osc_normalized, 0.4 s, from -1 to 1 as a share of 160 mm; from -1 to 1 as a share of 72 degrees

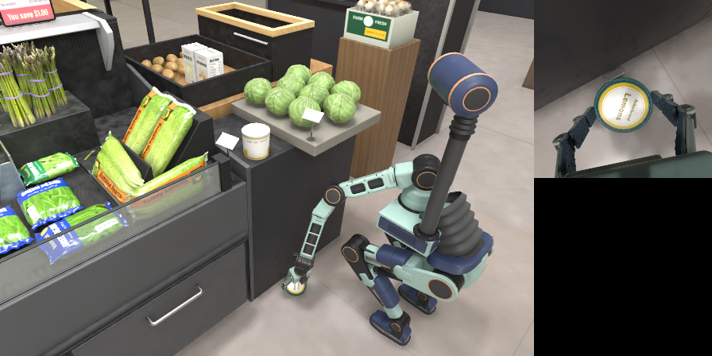R 395 281 41, 30 -16 -94, -25 -96 9, 115. Camera -410 1216 1584, 60 -55 -58, -67 -74 0

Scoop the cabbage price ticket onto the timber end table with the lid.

[0.015, -0.056, -0.029, 0.043, -0.007, 0.118, -0.52]
